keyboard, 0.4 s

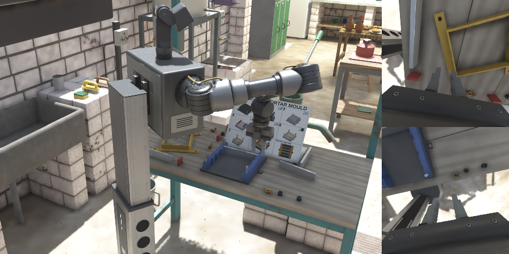R 304 861 1551, 0 100 0, 88 0 -47, 32. L -60 972 1910, 0 100 0, 53 0 85, 24. Base. Camera 1933, 0 43 90, 100 -1 0

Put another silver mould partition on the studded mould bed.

B -11 0 0.0
